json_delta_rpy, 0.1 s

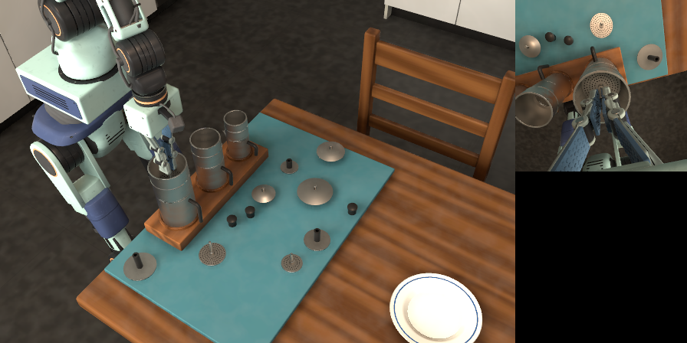R 347 -107 214, -1 -1 -100, 0 -100 1, 4. Base. Camera 1032 -655 1090, -43 53 -74, 82 57 -7

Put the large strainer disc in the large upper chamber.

{"arm": {"position": {"x": -0.1, "y": 0.0, "z": -3.5}, "grip": 0.00}}
